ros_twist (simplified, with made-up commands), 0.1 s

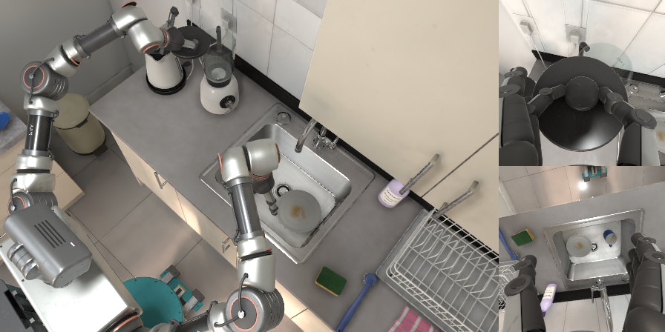R 579 -149 393, 0 0 -100, 0 100 0, 126, tips 0 -75 145, 23 74 147, 0 74 147, -23 74 147. L 775 421 423, 73 20 -65, 27 -96 0, 43, tips 0 32 144, 23 -80 145, 0 -29 146, -23 -79 144. Base. Camera 251 -422 1441, 32 30 -90, 74 -67 4

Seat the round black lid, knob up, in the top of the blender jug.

right_twist: {linear: {x: 0.000, y: 0.000, z: 0.000}, angular: {x: 0.00, y: 0.00, z: 0.00}}
right_gripper: {position: 0.126}
right_thumb: {thumb_x: 0.000, thumb_y: 0.000, thumb_z: 0.000}
right_index: {index_x: 0.000, index_y: 0.000, index_z: 0.000}
right_middle: {middle_x: 0.000, middle_y: 0.000, middle_z: 0.000}
right_ring: {ring_x: 0.000, ring_y: 0.000, ring_z: 0.000}
left_twist: {linear: {x: 0.213, y: -0.055, z: -0.025}, angular: {x: 0.00, y: 0.00, z: 0.00}}
left_gripper: {position: 0.029}
left_thumb: {thumb_x: 0.000, thumb_y: 0.000, thumb_z: 0.000}
left_index: {index_x: 0.000, index_y: 0.000, index_z: 0.000}
left_middle: {middle_x: 0.000, middle_y: 0.000, middle_z: 0.000}
left_ring: {ring_x: 0.000, ring_y: 0.000, ring_z: 0.000}
cmd_vel: {linear: {x: 0.000, y: 0.000}, angular: {z: 0.00}}
